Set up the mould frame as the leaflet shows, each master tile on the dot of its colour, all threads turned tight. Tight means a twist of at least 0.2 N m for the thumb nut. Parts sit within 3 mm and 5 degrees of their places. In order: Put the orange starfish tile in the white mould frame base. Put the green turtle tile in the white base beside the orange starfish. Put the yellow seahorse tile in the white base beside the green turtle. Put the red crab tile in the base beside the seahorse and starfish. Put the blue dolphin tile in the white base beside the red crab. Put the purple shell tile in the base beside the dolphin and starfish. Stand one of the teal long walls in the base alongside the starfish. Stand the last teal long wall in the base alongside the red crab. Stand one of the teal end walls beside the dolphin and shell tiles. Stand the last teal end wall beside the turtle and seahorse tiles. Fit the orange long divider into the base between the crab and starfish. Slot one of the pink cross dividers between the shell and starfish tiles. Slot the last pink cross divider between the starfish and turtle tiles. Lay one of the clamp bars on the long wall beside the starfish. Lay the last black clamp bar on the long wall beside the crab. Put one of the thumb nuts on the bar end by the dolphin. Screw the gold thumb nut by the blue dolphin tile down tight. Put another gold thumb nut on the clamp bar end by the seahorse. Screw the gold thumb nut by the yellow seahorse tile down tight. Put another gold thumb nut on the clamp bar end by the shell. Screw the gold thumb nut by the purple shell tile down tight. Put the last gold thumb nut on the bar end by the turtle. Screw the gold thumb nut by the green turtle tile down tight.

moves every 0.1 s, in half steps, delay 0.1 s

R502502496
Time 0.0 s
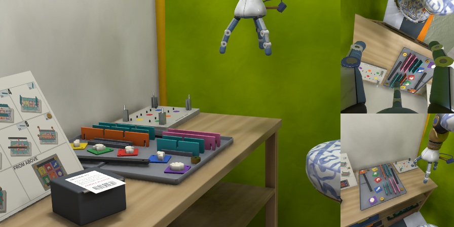C513 R559554661499600500446499416142t500418647i571541647m429541647e623489608

R502500496t500506500i495497500m505497500
R499494497t500512500i490494500m510494500
R499494497t500511500i490494500m510494500
Rt500509499i491495499m509495499
Rt500506500i491495500m509495500
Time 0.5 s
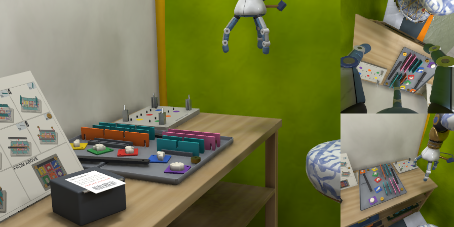C513 R559554661499600500446499416123t500430647i560535647m440535647e623489608

Rt500505500i490495500m510495500
Rt500506500i490494500m510494500
Rt500507500i490494500m510494500
Rt500508500i490494500m510494500
R503502495t500508500i490494500m510494500
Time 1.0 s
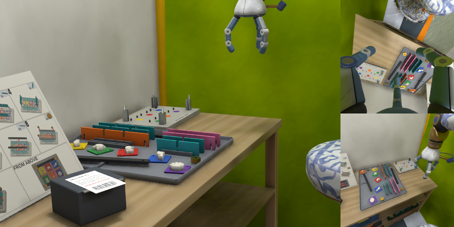C513 R559554661499600500446499416094t500440647i546527647m454527647e623489608

Rt500508500i490494500m510494500
R501502494t500508500i490494500m510494500
Rt500508500i489494500m511494500
Rt500511500i489494500m511494500
R502500496t500512500i489494500m511494500
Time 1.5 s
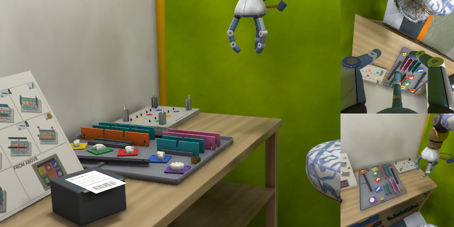C513 R559554660499600500446499416063t500453647i531518647m469518647e623489608

R502492496t500512500i495497500m505497500e495492506
R502478496t500512500i495497500m505497500e495478506
R501462498t500513500e495464506
R499450497t500504499i493496498m507496498e495458506
R500448496t500513495i481489491m519489491e495456506
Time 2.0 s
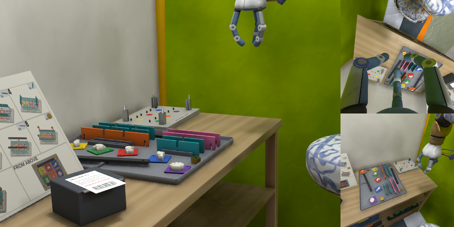C513 R559548661499600500446499416035t500472647i522513647m478513647e623484607

R502452496t500503500i501500500m499500500e495458506
R502460496t500507498i495497497m505497497e495458506
R500460496t500497502i509505504m491505504e495458506
R500458496e495458506
R501458498t500497502e495458506
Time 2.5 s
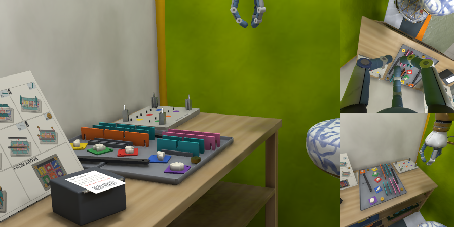C513 R559535660499600500446499416023t500478645i516509645m484509645e623473607

R501466498i503502501m497502501e495458506
R500480496e495466506
hold
hold
hold
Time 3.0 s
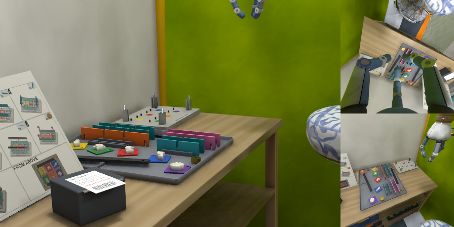C513 R559529660499600500446499416031t500476647i520512647m480512647e623464607

hold
hold
B501502500
B504509502
B509520504
B513530505
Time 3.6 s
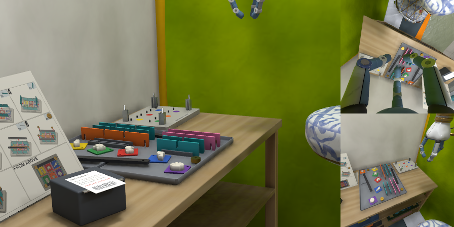C513 R557529659499600500447499415031t500476647i520512647m480512647e622464607

B517540506
B521548508
B524555510
B526559511
B527563511
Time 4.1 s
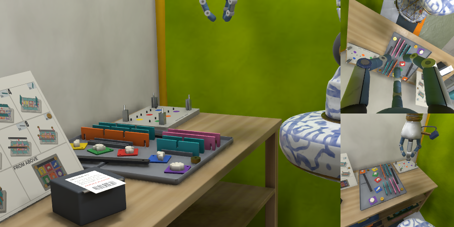C513 R534529641499600500449499414031t500476647i520512647m480512647e602464593

B527564511
B527562510
B526559510
B525556510
B522549509
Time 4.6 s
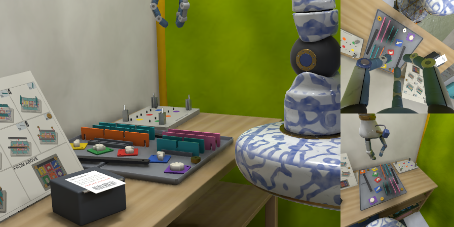C513 R501530615500600500453500412031t500476647i520512647m480512647e573464571

B518542507
B514534507
B510525505
B506514502
hold
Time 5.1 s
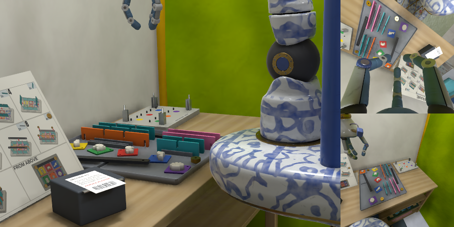C513 R486529602499600500455500411031t500476647i520512647m480512647e555464557

hold
hold
hold
hold
R486514502
R470530508500498500500
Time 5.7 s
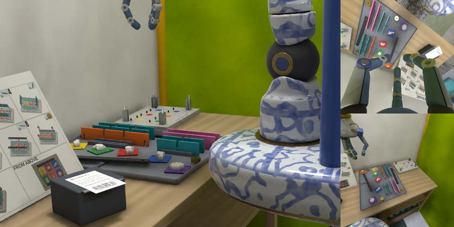C513 R486529602499600500454499411031t500476647i520512647m480512647e554464556

R450552517500496500500
R435568523502492501500
R419582527503486503500
R411590530504480506500
R409596531504478506500
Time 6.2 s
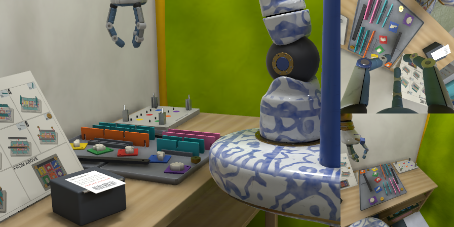C513 R474542607499600500460500408031t500476647i520512647m479512647e542468564

R408596532504476506500
R406596532504476506500
R406596532503476508500
R409594531503476508500
R411594532503476508500
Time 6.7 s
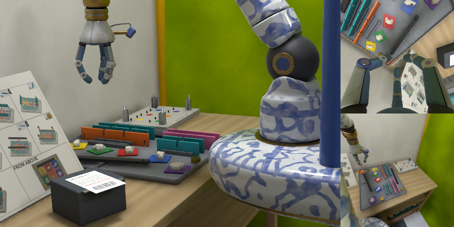C513 R450566615495600502479501402031t500476647i521512647m479512647e522481576

R408596528503476508500
R405598525503478508500
R405596516503482508500
R408592508502486505500
R415584503
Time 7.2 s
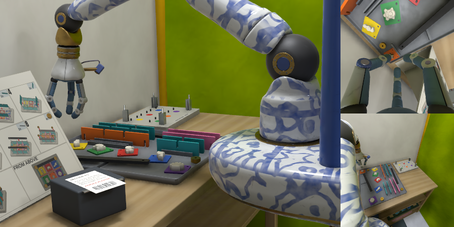C513 R427590622489599502499502400031t500476647i521512647m479512647e503504586

R427572501
R447552500
R467536500501500503500
R480522500
R487512500
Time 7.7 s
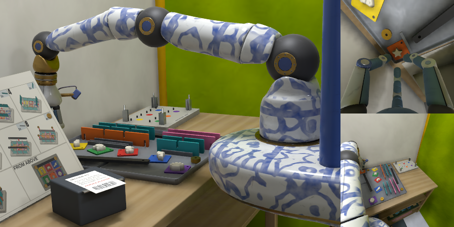C513 R411605621488599502503502400031t500476647i521512647m479512647e491532587

R493506501
hold
hold
hold
hold
hold
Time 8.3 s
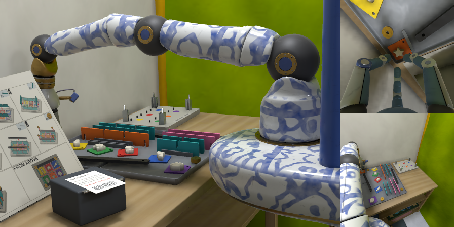C513 R410607622488599502503502400031t500476647i521512647m479512647e491535586

R496504498
R496504500
R495506502
hold
hold
hold
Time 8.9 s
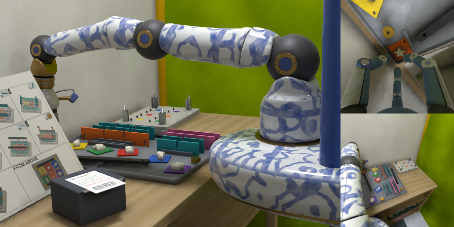C513 R409607622488599502503502400031t500476647i521512647m479512647e490538586

R499506497500512500500
R501510498498526499500
R503512499495544496500
R503514499494562495500
R503518497491582496500
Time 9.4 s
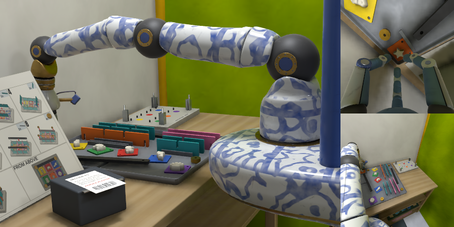C513 R410608622489599502486501401031t500476647i521512647m479512647e490539586

R504518495490590498500
R503516497489586499500
R501516498491574500500
R500518500495552502500
R501524498497532501500
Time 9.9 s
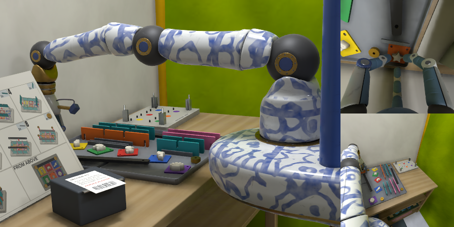C513 R411611622491600501424494436031t500476647i521512647m479512647e489541586

R501526498498514499500
R498528499
R498522499500500500500
R498514499
hold
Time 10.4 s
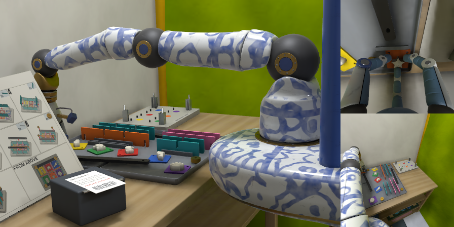C513 R412617621491600501415492448031t500477646i521512647m479512647e489542586

R496510498
hold
Rt500498501
hold
R496506498
R498504499
R498504499t500498501
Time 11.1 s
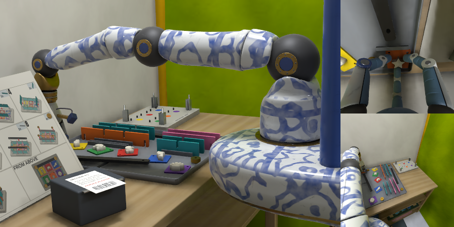C513 R412617621491600501415493448031t500477646i521512647m479512647e489542586

hold
hold
Rt500505500i496497500m504497500
hold
Rt500505500i496497500m504497500
Rt500505500i495498500m499500500
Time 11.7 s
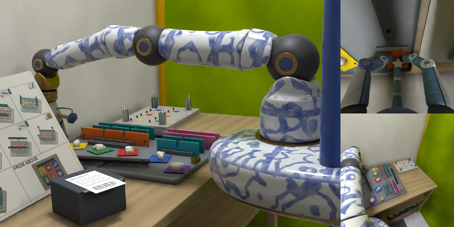C513 R412617621491600501415492448026t500480647i518510647m481511647e490541586

Rt500501500i495498500
Rt500499500i495498500
Ri495497500
Ri495497499
Ri497498499
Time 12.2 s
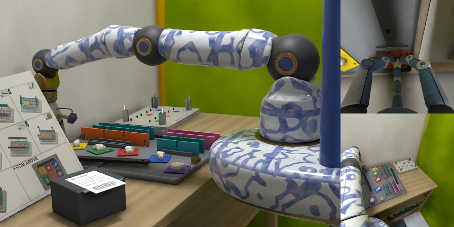C513 R412617621491600501415492448021t500482646i512507647m480511647e490541586

Rt500503499i496498498m506497498
Rt500506498i493496496m509495496
hold
R498494499
R498476499i493499497m508497497
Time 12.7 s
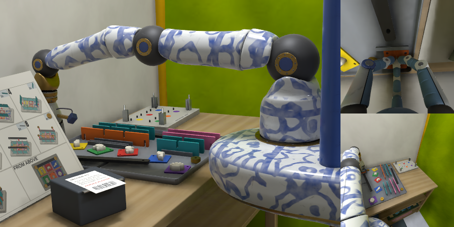C513 R412617621491600501415492448015t500485645i510503646m481509646e490541586

R503456503i493500497
R517442510
R540436523500504500500
R567438535500512500500
R578448545501534498500
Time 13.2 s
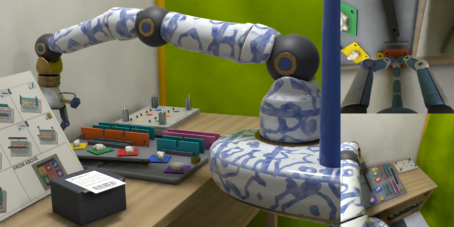C513 R416605624490600501415492449014t500486645i510503646m481510646e493527587

R572462544499564497500i493501497
R559476540499588497500
R554484540499602497500
R550488540499608497500
R546492543499608497500e499492488
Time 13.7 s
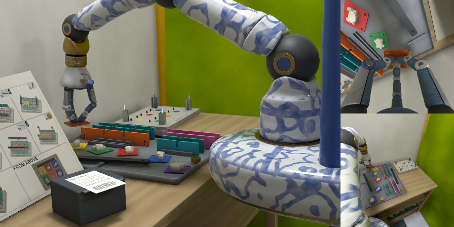C513 R434595636492600506401492506014t500486645i510504646m481510646e502507587

R545498545501608498500
R544502549501608498500
R544502549501610498500
R545504551500610496500
R545502551502608496500
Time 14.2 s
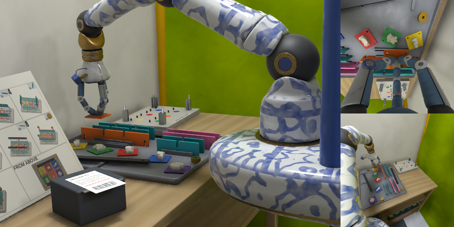C513 R447593648500600509450492586014t500486645i510504646m481510646e501508587

R545504551501608498500
R545504550501610498500t500501500
R546504552501610498500
R546502552501602498500
R548502553501588498500t500501499i493501497
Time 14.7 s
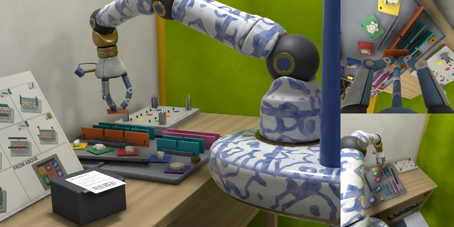C513 R459593662509600504544492589014t500486646i510504646m481510646e502516595

R544502549501564498500
R534504540500538500500
R523502526502516501500m509498497
R512502512
R505502504500500500500
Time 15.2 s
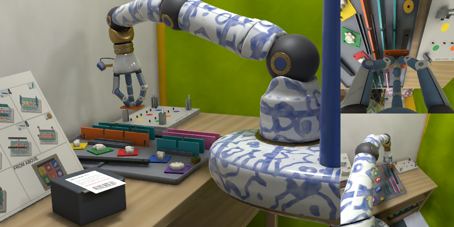C513 R470593673509600500582492557014t500486645i510504645m481510646e507522604

hold
hold
R496502498
hold
hold
